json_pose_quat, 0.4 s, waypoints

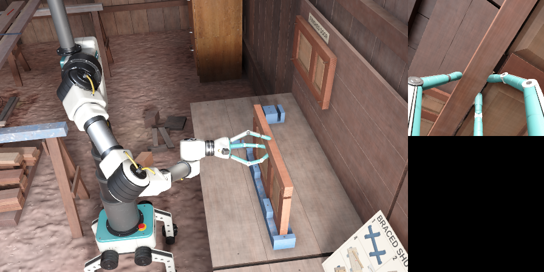R 670 -254 1033, 100 -1 -9, -9 1 -100, 48, tips 0 -38 199, 24 17 198, -18 16 198. Base. Camera 379 -1345 1972, 4 79 -62, 99 -9 -5
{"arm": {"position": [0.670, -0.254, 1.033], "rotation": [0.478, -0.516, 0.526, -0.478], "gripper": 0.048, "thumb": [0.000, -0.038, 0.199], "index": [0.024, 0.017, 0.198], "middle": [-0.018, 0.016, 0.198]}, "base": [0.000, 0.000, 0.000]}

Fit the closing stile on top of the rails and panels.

{"arm": {"position": [0.664, -0.250, 1.026], "rotation": [0.438, -0.550, 0.559, -0.440], "gripper": 0.033, "thumb": [0.000, -0.033, 0.199], "index": [0.024, 0.011, 0.197], "middle": [-0.019, 0.011, 0.197]}}
